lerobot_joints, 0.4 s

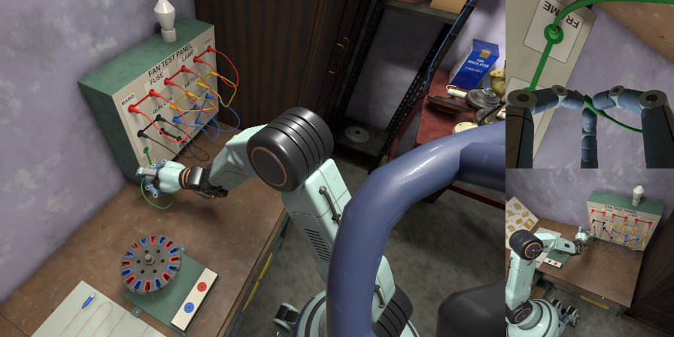R joints 17 28 115 143 47 114, 637 -85 176, 93 17 -33, -16 99 6, 11, tips 0 -16 132, 11 6 132, -11 5 132. Torso joints 265. Base. Camera 140 236 852, 26 -58 -77, -88 -46 5
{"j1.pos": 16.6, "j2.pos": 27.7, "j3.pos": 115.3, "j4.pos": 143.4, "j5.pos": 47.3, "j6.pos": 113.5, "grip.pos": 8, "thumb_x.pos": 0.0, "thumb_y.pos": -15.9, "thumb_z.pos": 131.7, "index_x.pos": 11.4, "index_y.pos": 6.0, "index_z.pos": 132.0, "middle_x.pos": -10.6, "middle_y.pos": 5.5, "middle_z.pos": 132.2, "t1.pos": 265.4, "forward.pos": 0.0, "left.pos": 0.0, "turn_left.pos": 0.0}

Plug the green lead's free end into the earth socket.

{"j1.pos": 16.1, "j2.pos": 29.0, "j3.pos": 113.6, "j4.pos": 144.5, "j5.pos": 47.6, "j6.pos": 112.6, "grip.pos": 0, "thumb_x.pos": 0.0, "thumb_y.pos": -14.8, "thumb_z.pos": 131.1, "index_x.pos": 6.5, "index_y.pos": 4.9, "index_z.pos": 129.1, "middle_x.pos": -4.6, "middle_y.pos": 5.5, "middle_z.pos": 129.2, "t1.pos": 265.4, "forward.pos": 0.0, "left.pos": 0.0, "turn_left.pos": 0.0}
